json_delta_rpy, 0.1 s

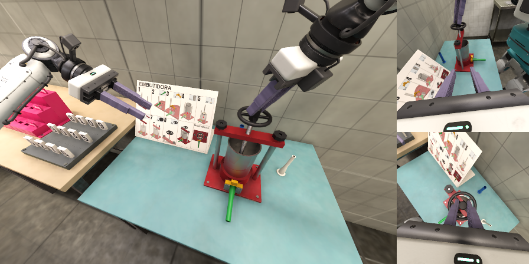R 470 -151 357, 37 21 -91, 48 -88 -1, 24. L 499 182 328, -7 -82 -57, -100 9 0, 45. Base. Camera 153 2 561, 73 2 -68, 3 -100 0

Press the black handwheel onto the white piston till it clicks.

{"right": {"position": {"x": -0.1, "y": 0.1, "z": -2.0}, "grip": 0.00}}
